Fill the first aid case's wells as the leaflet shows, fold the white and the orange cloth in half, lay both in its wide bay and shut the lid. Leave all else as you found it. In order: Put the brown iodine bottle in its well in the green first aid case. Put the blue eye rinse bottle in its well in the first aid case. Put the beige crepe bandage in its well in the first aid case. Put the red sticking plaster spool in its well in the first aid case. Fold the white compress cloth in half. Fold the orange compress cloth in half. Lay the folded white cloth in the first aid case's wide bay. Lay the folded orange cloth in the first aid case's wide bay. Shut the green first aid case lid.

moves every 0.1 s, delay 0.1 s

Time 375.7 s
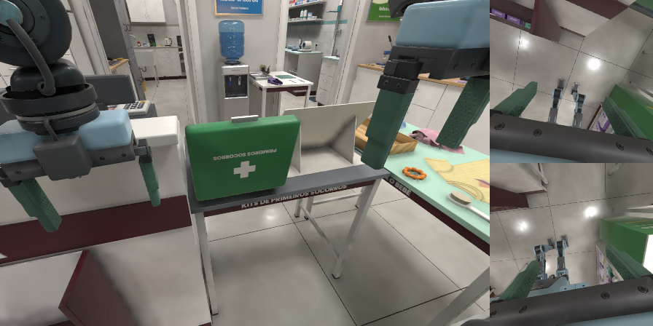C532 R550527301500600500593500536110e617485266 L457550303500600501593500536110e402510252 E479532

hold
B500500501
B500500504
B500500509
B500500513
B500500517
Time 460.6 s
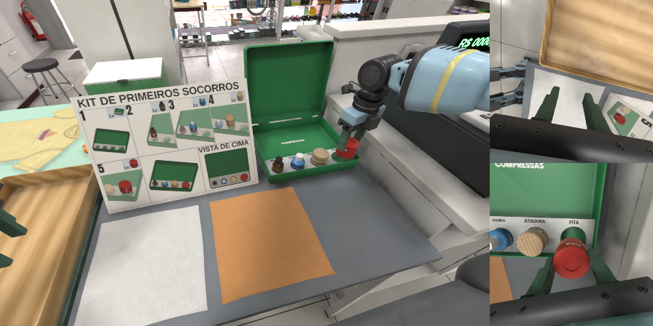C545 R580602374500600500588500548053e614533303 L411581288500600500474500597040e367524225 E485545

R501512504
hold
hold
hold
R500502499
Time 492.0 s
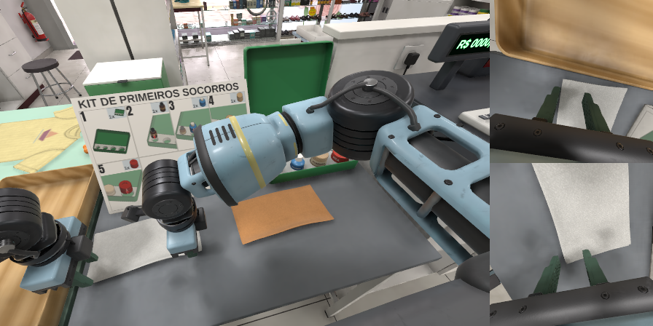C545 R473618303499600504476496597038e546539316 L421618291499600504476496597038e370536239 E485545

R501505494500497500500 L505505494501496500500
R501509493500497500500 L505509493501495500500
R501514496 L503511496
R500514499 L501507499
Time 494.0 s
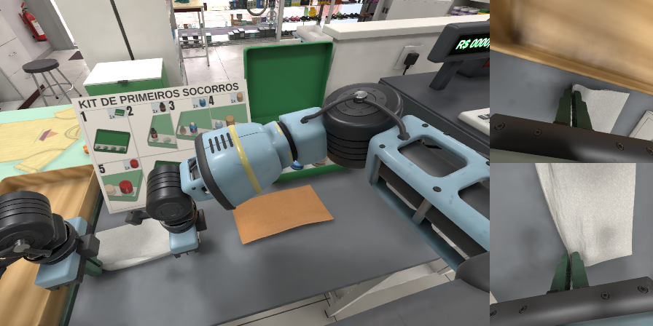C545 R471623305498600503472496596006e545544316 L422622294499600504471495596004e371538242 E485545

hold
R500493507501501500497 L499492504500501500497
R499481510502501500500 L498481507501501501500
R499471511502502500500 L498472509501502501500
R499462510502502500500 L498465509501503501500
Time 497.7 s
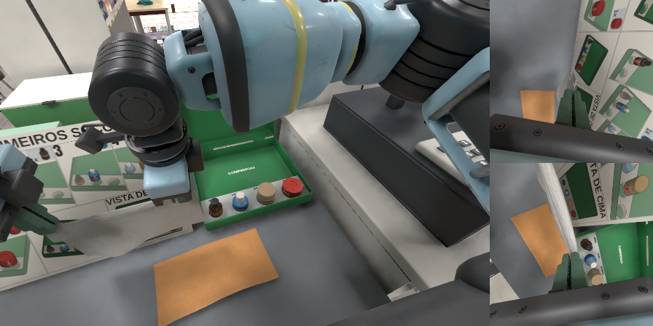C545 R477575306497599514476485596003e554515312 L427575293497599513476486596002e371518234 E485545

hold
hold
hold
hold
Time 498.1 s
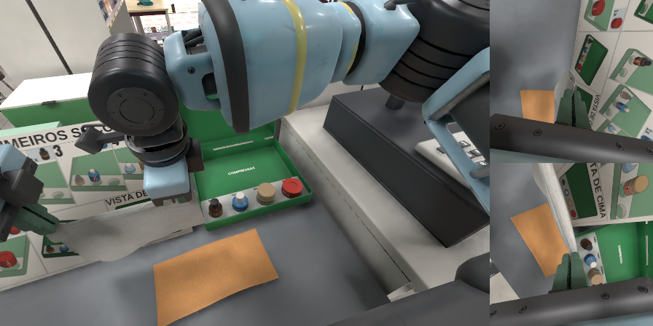C545 R477575306497599514476485596003e555515313 L427575293497599513476486596002e372518235 E485545

R500500500
R504500502 L504500502
R514500508500499500500 L515500507500499500500
R527500515 L527500513
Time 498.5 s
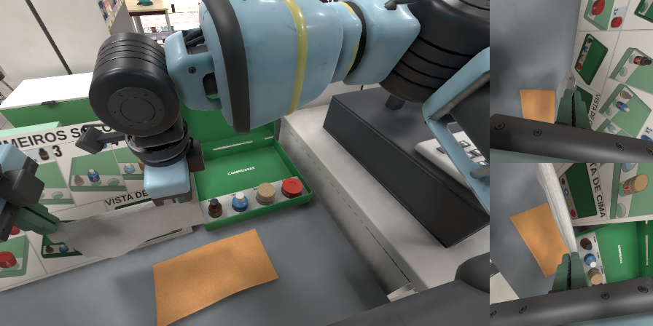C545 R477575306497599514476485596003e555515313 L428575294497599513476486596002e372518235 E485545

R538500521500499500500 L538499519501499500500
R544500525501498500500e546502501 L544499522501498500500e530487539
R545499526501498500500e549502498 L546500522501498501500e534486539
R545499525501498500500e548505496 L546499521501498501500e536490537
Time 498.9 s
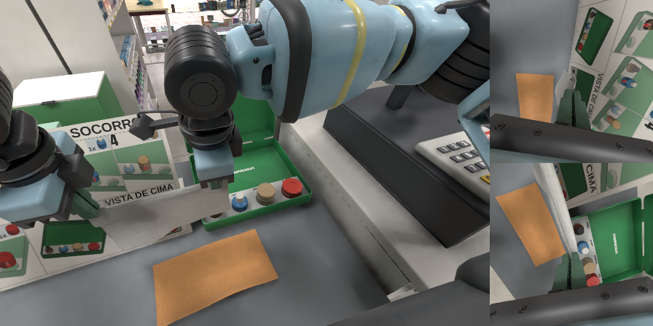C545 R492575315496599515474485595003e572516314 L443574301496599514474486596002e382513250 E485545

R546499525501498500500e547507493 L546499522501498500500e538493535
R546500526501498500500e546508491 L546500523501498500500e540495532
R546500526501498499500e543508488 L546499523502498500500e541497529
R544500528501498499500e538508488 L543500525502498500500e542500526
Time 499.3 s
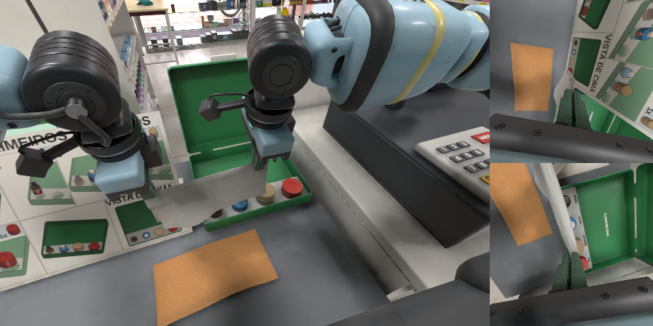C545 R512574326495599516471483594003e593519311 L463574311495599515471485595002e400510266 E485545

R537500533503499500500e530508489 L536501531503498501500e540501522
R526502539505499501500e519508493 L526502537505499502500
R511504543506499502500e506507499 L510504542507499502500
R500504545508500502500e495505504 L498504545508499502500
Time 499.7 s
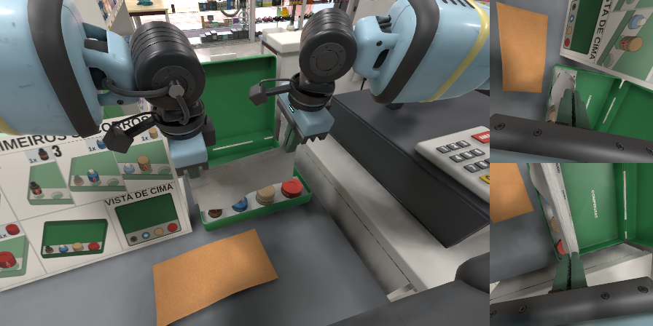C545 R528575340494598519469480593003e605523306 L480574324493598519469480593002e417511276 E485545

R492504545509500502500e489506507 L490504545509500503500
R490505544509500502500e486506508 L487505545509500503500
R489504544509500503500e484504508 L486504545509500503500
R489504544509500503500 L486504545509500503500
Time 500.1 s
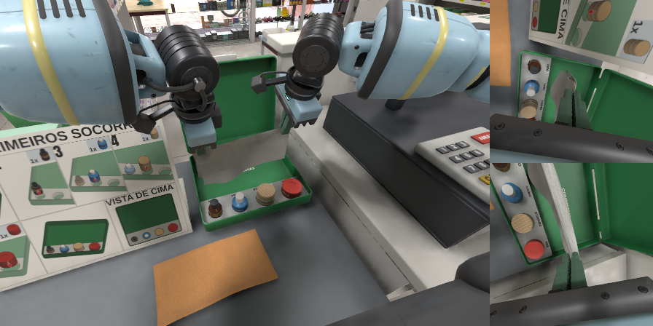C545 R526577360490595530469468590003e601526309 L478577343490595530469468590002e424515279 E485545

R488503544509500503500 L486504545509500504500
R488505542509501503500 L486505543508500504500
R490510538508501502500 L486509539508500503500
R492515531507500502500 L488515532507500502500
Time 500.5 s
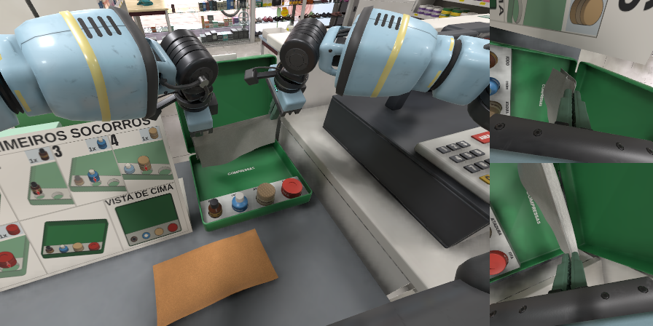C545 R522579379486590541471456585003e594529313 L474579362486590541471456585002e431520283 E485545

R495521519e492509503 L492521519504500502500
R498525507 L495525508
R500526500 L497526500
R501526493498501499500 L498526494498500500500
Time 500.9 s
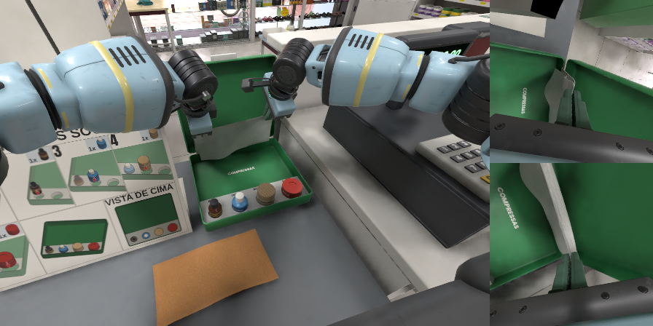C545 R519587388484587547472451582003e589534315 L472587371484587547472451582002e435527285 E485545

R504526485495501498500 L501526486494500498500
R506526480492500498500 L503526480492500497500
R507526477491500497500 L505526478491499497500
R508525477491500497500 L505526477491499498500
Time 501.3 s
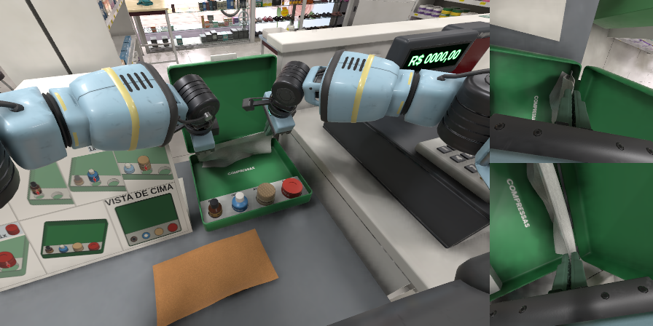C545 R521599383486590541471457586003e591538315 L473598366487590541471457586002e433532285 E485545

R508525477491500497500e504505499 L505526477491500498500
R507525477491500497500e503505499 L505525477491500497500
R507525477491501497500e501507500 L505525477491500497500
R507525478491501497500 L505524479491500497500
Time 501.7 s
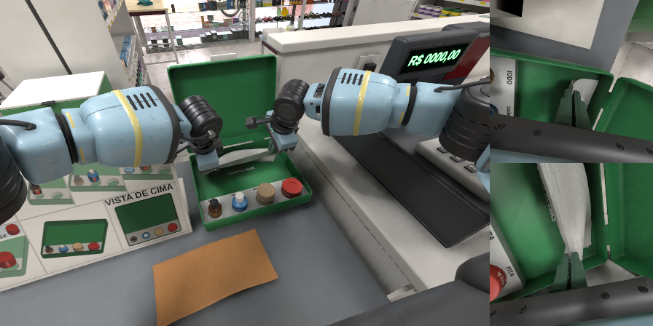C545 R524610373490595528469470590003e592541314 L476610356491595528469470590002e431537286 E485545

R507522480492500497500 L505521481492500498500
R506517485494500498513 L504516485494500498514
R503508492 L501508492
R500502497498500500500 L499502498499500500500
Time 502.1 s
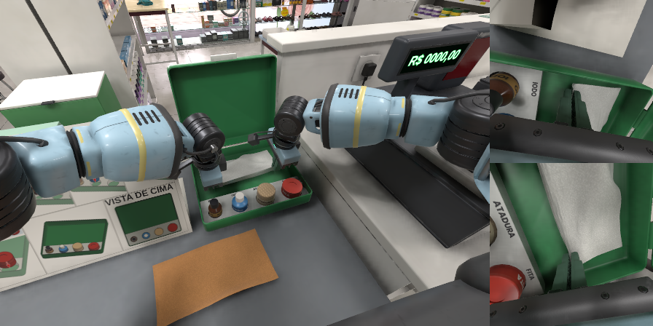C545 R527619365494598518468481593004e593545314 L479619348494598518468482593009e431542285 E485545

hold
R500499496 L501499497
R503497489 L504497489
R504488486 L505488486e495486499
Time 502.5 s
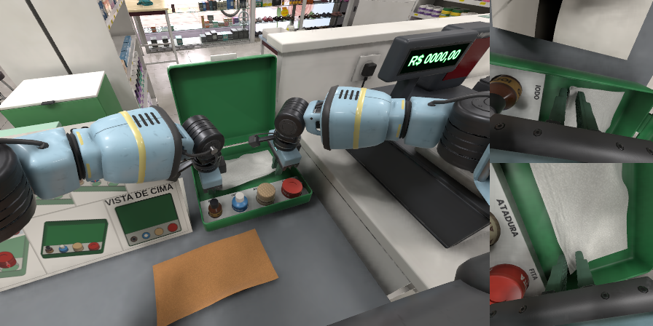C545 R528619364494599516468483593016e594545314 L479619347494598517468482593016e430542285 E485545

R503471491 L502472492
R500457497500500500522e507479497 L500457497500500500522
R499451496e505475497 L499451496499500500500
R496456486499500500500e504478497 L497457486
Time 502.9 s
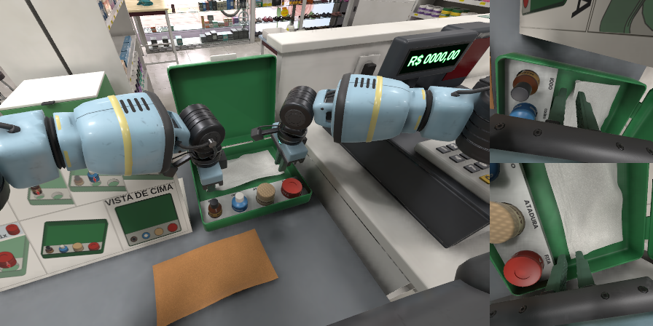C545 R529608360494598516468483593023e598539312 L480608343494598517468482593024e427534284 E485545

R493474467498500500500e507487496 L493475467498500499500
R490491452497500499500e505493497 L490491452497500499500
R489498448497500499500e503495498 L489498447497500499500
R489499447497500499500e501496499 L489499446497500499500
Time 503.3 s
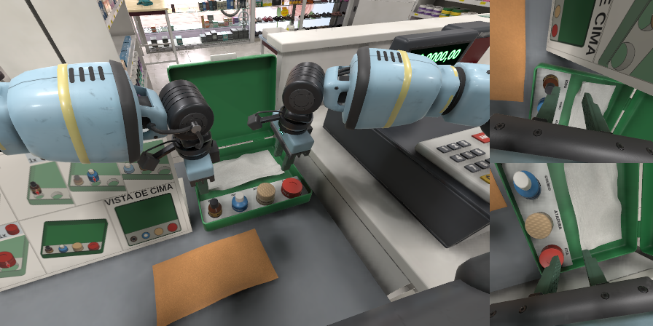C545 R526596346495599514468485594038e601533311 L477596330495599514468485594038e418524280 E485545

R490501446497500499500e499496500 L489501446496500499500
R488499447497500499500 L489499447
R488500446497500499500 L489501446497500499500
R489500446497500499500 L489501446496500499500
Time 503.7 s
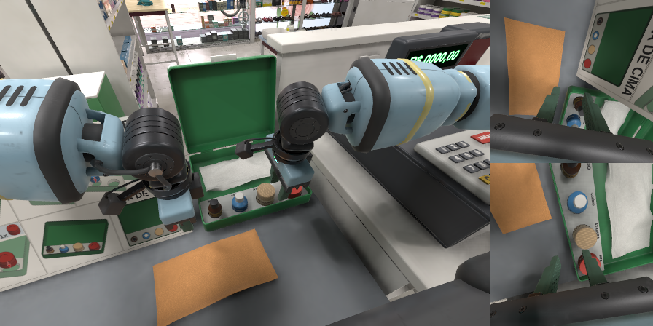C545 R522596323497599510468489594038e600531311 L472596307497599511468488594038e405520273 E485545

R489500447497500499500e483496506 L489501446496499499500e480494484
R489504449496500499500e479497507 L490505448497500500500e484496487
R491514454e477504508 L491514453497500500500e487504492
R493526464498500500500e478513508 L493526463497500499500e491513498
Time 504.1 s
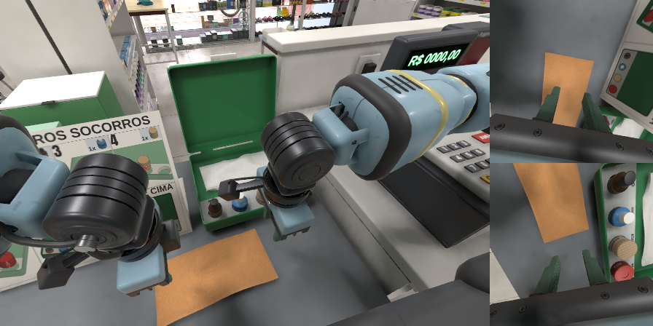C545 R517596300498600506468493595038e593529313 L467596283498600507468493595038e396518267 E485545

R496537480e485522507 L496537479e497522506
R498540492e489525504 L499540492e502526510
R500535498e493522502 L500534498e504523508
R500524500 L500523499
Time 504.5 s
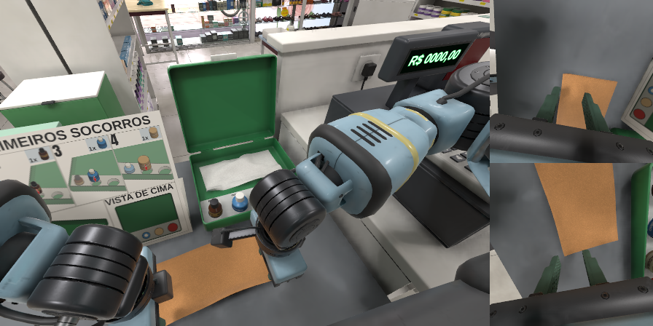C545 R515610289498600505468495595038e585537316 L465610272499600504468495595038e395527268 E485545

R500512500 L500512499
L500503500
hold
hold
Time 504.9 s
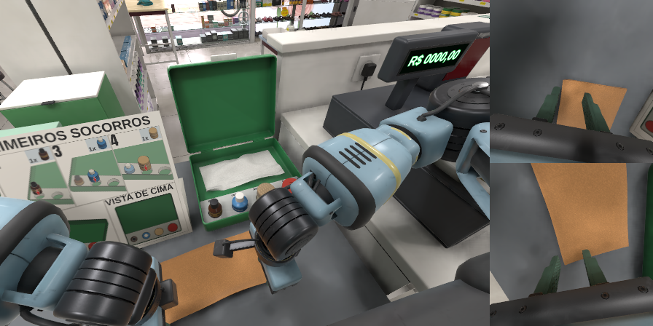C545 R515617289498600504468495595038e585542317 L465617272499600504468496595038e396531270 E485545

hold
R501500500 L500500500
R503503496500497499500 L503503497500498500500
R505506491499494499500 L506507494500496500500
R504511492499495499500 L505511495500496500500
R502516496 L502514498
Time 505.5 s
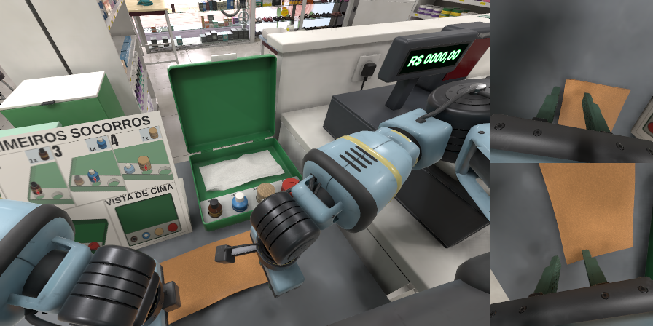C545 R516618287499600504464496593038e585543316 L467618271499600504465495594038e397533271 E485545

R500513499 L500507500
R500506500 L500498500
R500502500 L500497500
L500501500
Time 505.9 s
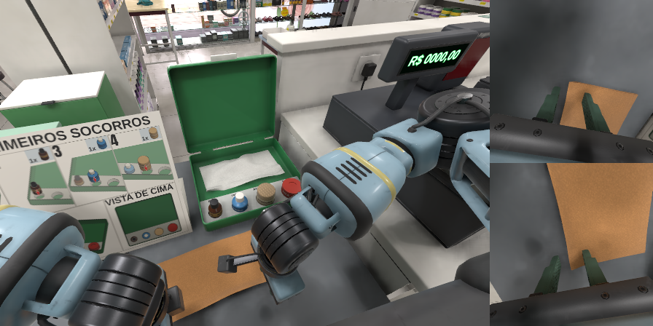C545 R517623286499600503462496593038e584546317 L467621270498600504464495593038e398535272 E485545

R500502500500500500500 L500503500
R500502500500500500491 L500502500499500500491
R499502502 L499501503
R498502504499500500491 L498500505500500500491
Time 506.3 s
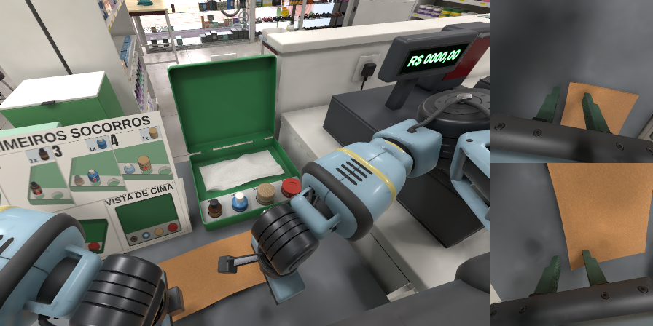C545 R516623286499600504462496592033e584546317 L467622270498600504464496593034e398536272 E485545

R498502506500500500491 L497500506500500500491
R498502507500500500491 L497500507500500500491
R497502508500500500491 L498500507500500500491
R497502508499500500494 L498500507500500500493
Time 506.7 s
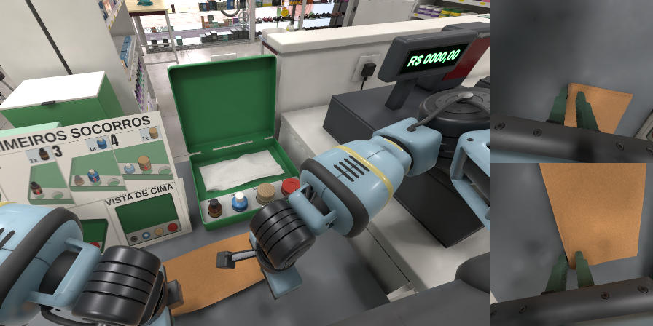C545 R516623289499600504462496592014e584546317 L466622273498600504464496593016e397536271 E485545

R498502506500500500496 L498500506500500500495
hold
R499502502500500500497 L499501501500500500497
hold
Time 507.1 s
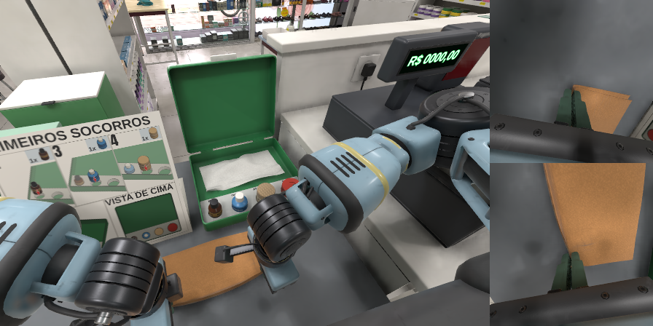C545 R515622290499600504462496592004e584545317 L465622275499600503464496593003e396535271 E485545

hold
L500500500
R499501502 L500499500
R499491505501501501500 L500490503501501500500
R499479510501502501500 L500478507501502500500
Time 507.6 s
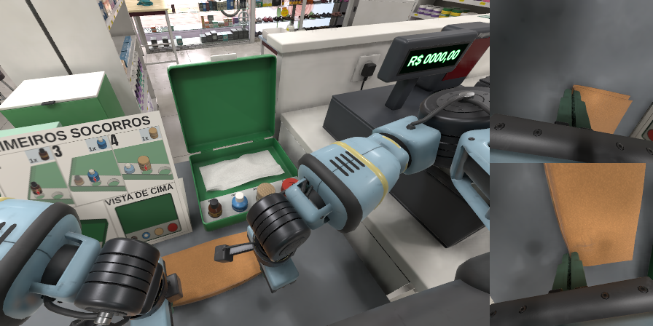C545 R515622291499600504462496592002e584545317 L465621275499600504464496593002e396535271 E485545

R500467513501503501500 L500468511501502501500
R500460515501503501500 L501463513501502501500
R503457516502503501500 L503459514502502501500
R506456518502503501500e516471492 L506457516502502501500e507471496
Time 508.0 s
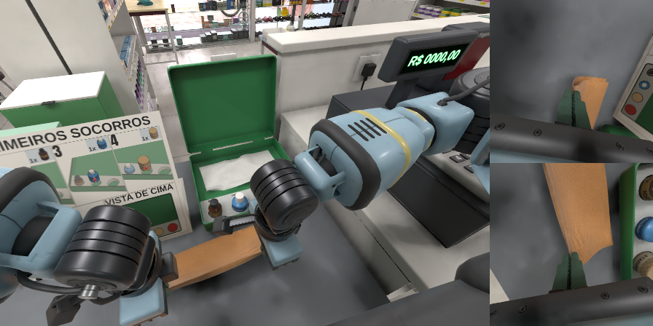C545 R515607297498600506466494594002e588538316 L466607280498600506467494594002e395527268 E485545

R512455519503502501500 L512456518502501501500e513469499
R517455520503501501500 L517456519503500501500
R520456522503500501500 L519456522503500501500
R520457525503500501500 L520458525503500501500
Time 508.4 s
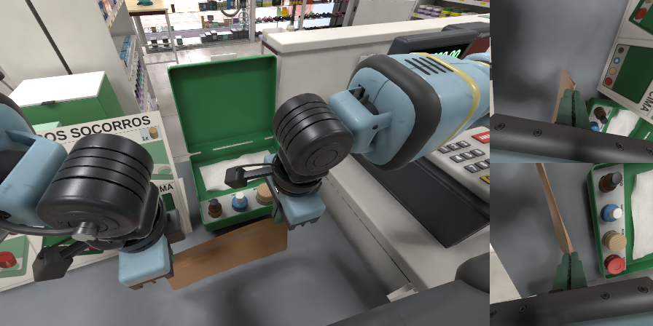C545 R521587305496599510468489594002e598526311 L472587288497599510468489594002e399515268 E485545

R519467533503500501500 L519467533503500501500
R517479543503500500500 L516479543503500501500e524492510
R514491550503500500500e510501495 L512490551503500501500e524499512
R510498553503500501500e504503498 L509498553504500501500e523505514
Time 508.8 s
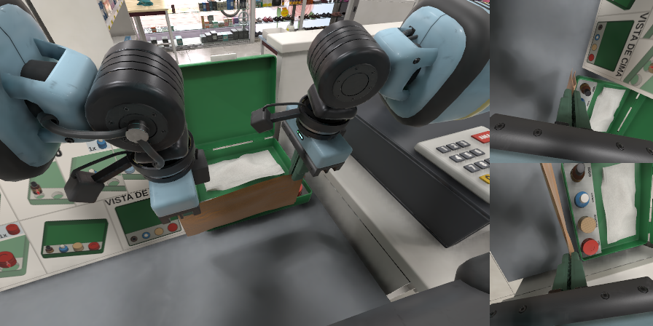C545 R528574321495599515468484593002e608523305 L479574304495599514468485594002e409508271 E485545

R504501552505500501500e498504502 L503502552505500502500e520508513
R500503551506501502500e493505505 L498504551506501502500e517508511
R495505548507501502500e489504507 L493505549508501502500
R491505547509500502500 L490505547509500503500
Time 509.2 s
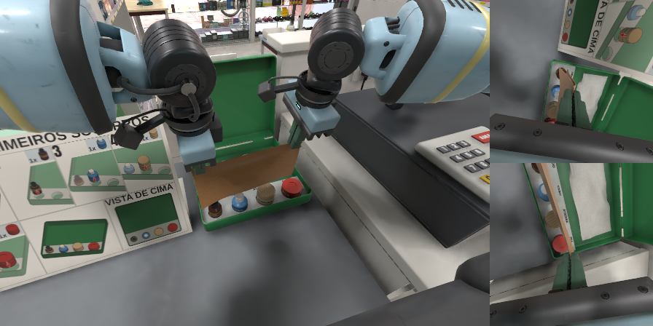C545 R530575341493598519469479593002e607524306 L481574324493598519469479593002e418511276 E485545

R489505546510500502500 L488506546509500503500
R489504545510500503500 L488505546509500503500
R489505545509500503500 L487506546509500503500
R488505545509500503500e483505508 L487506546509500504500
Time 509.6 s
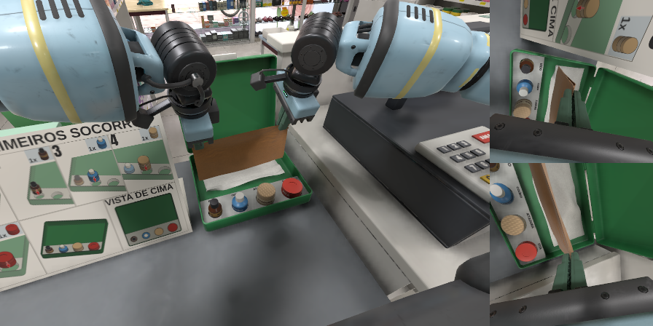C545 R526576361489594532469466589002e601527309 L477576344490594531470467590002e423515279 E485545

R488505545509501503500e481504509 L487507545509500504500
R489506544509501503500 L487507544509500503500
R491513535508500502500 L489514536508500503500
R493520525506500502500 L492520525506500502500
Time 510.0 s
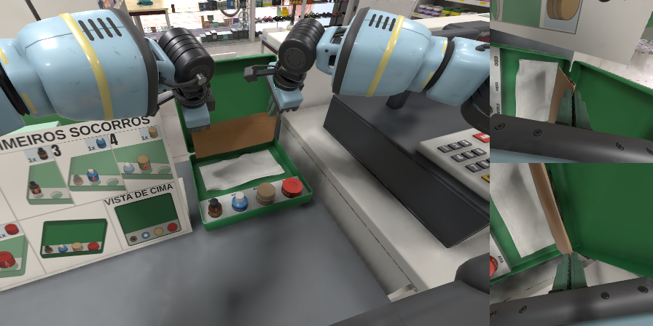C545 R521579383485589544472454584002e593529313 L472578366486589544472454584002e430521283 E485545

R496525513 L495526513
R499527503501500500500 L497528503
R502528492498500498500 L501528492498499500500
R505528483494500498500e504506499 L504528483494499499500e497508500
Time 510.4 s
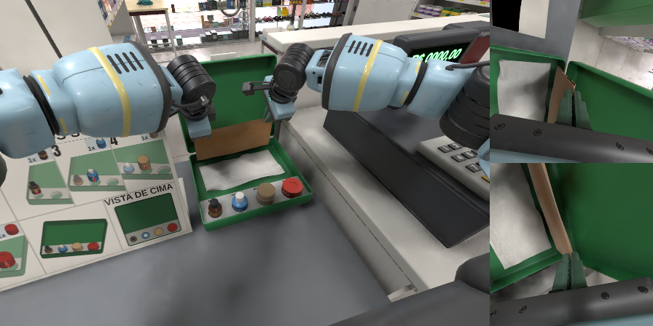C545 R520589387484587547472451582002e590535315 L471589370485587547472451583002e433528284 E485545

R507527478492500497500 L505528478491500498500e496506499
R507527476491500497500 L506528477491500497500e496510501
R508528476490500497500 L507528476491500497500
R508527477490500497500 L507527476490500497500
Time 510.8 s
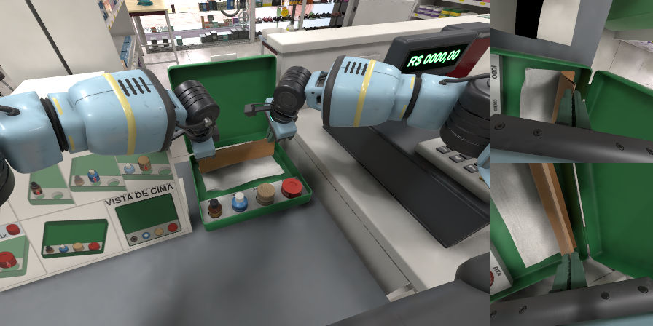C545 R522602378487593535470462588002e592539315 L474601361488593536471462588002e432532285 E485545

R508526477491500496500 L507526477490500497500
R508526476491500496500 L507526477491500497500
R507524478491501497500 L506524479492500497500
R506522481492501497514 L506521481492500498514
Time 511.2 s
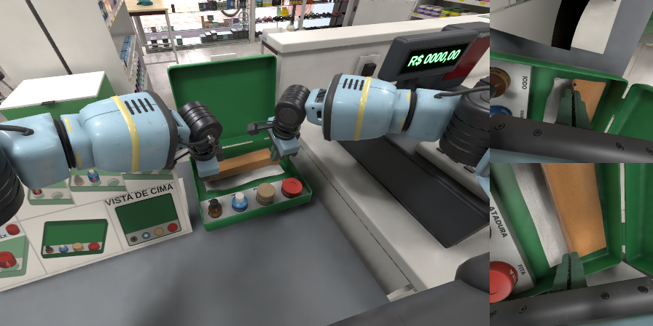C545 R526613368492597523469476592002e593543314 L477613351493597523469476592002e430538285 E485545

R504514488495500498500 L503513488495500499500
hold
hold
L501500500
hold
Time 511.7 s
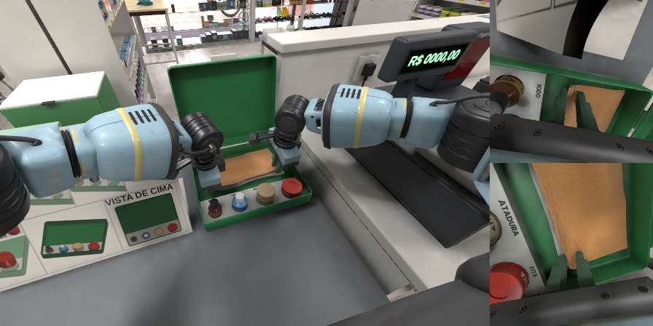C545 R527618364494598517468482593016e594546314 L478617347494598517469482593016e430541285 E485545

hold
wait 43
R500500499
R502498493 L502499493
R505495486e510493497 L504496486
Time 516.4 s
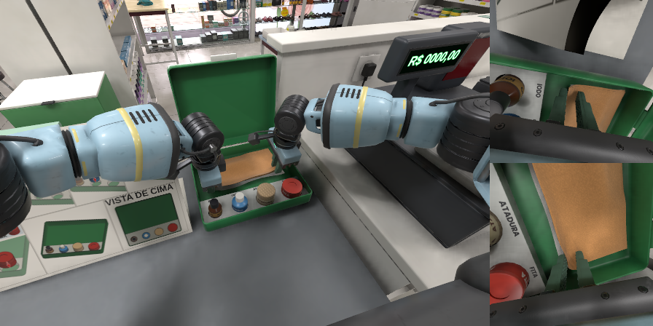C545 R527618364494598517468482593016e594546314 L478617347494598517469482593016e430541285 E485545

R505481488e510486497 L504483488
R502465495 L502467495
R500454500 L500456499
R499449501501500501540 L500453497
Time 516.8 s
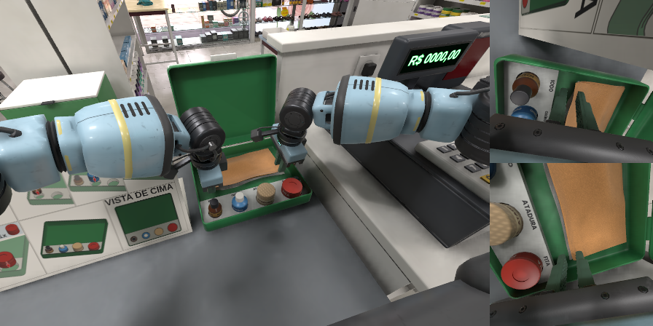C545 R529609360494598517469482593016e598540312 L480609343494598517469482593016e427536285 E485545

R496447502506500502540e506477496 L503460483499500500500e493473493
R493447504511500504540e507476495 L506472466e487474492
R489447507514500505537e506479494 L507482456498500500500e485480491
R487449510516500505500e503481495 L508488452498500499500e485484491
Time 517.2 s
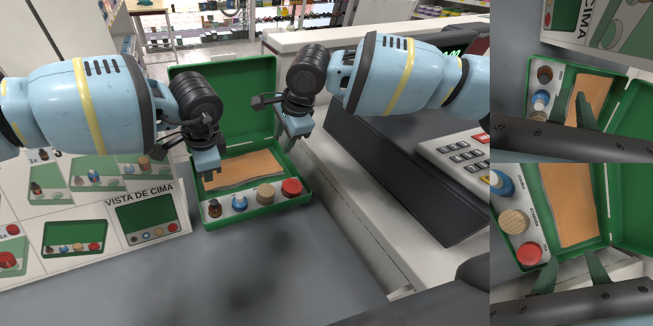C545 R527586361491596526469473591052e601531310 L481593335494598517469482593016e423524282 E485545

R482452516515500505500e494483499 L506490451498500499500
R476456521514500505500e487485502 L502489451
R469465527513500504500 L495486453
R465474532511500503500 L488484454
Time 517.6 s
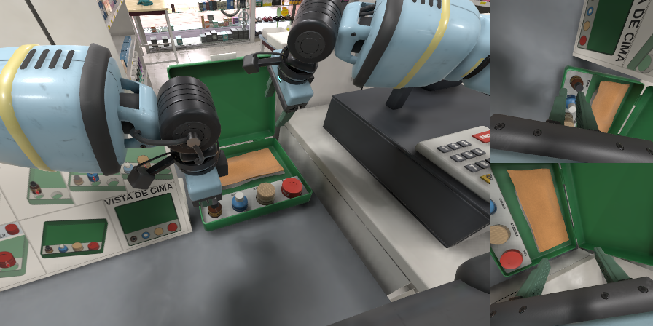C545 R521567366485588544472453584075e599523310 L483588316495599515469484594016e416517277 E485545

R462481535508500503500 L479484457498499500500
R462482535508500503500 L472482462
R463483534508500503500e458495506 L469481465
R465483533508500503500 L467481465
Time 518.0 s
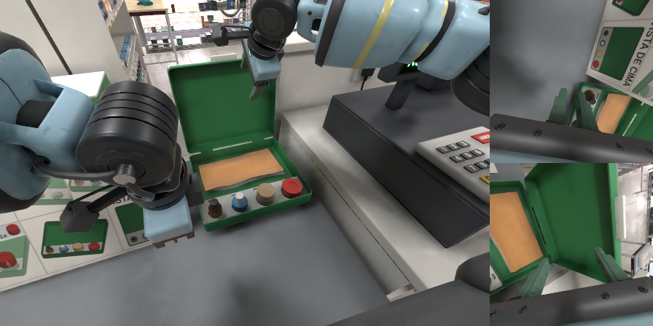C545 R503555382480579558475438575075e582521314 L475580295495599514468485594016e404511269 E485545

R471486527507500502500 L468482466e466491466
R479491520505500501500 L469483468e469492465
R488495512 L475486474e474495469
L482489481
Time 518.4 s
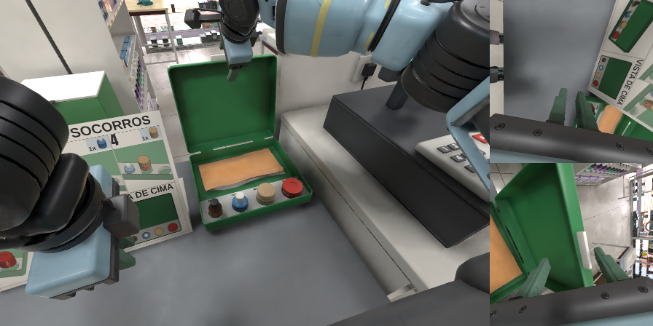C545 R491549394478572565477431568075e566520315 L461572280495599514468485594016e389507255 E485545

R500501501 L490494490
L497498497
L500500500
hold
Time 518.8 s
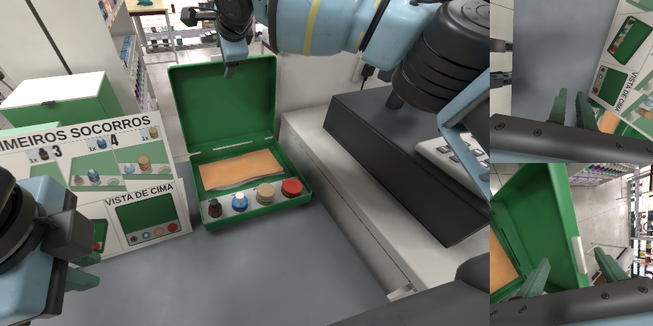C545 R489548395477572566477430568075e565520315 L455569275495599514468485594016e384507248 E485545

hold
R498506505
R496513512
R495518515
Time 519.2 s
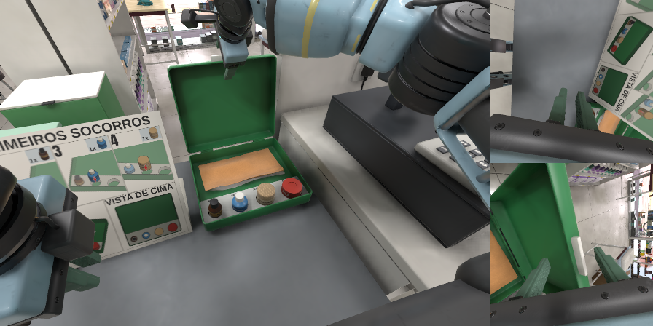C545 R489550397477572566477430568075e564521316 L455569275495599513468486594016e384507248 E485545

R494518515
R495517515
R495514513500500500491
R497509508
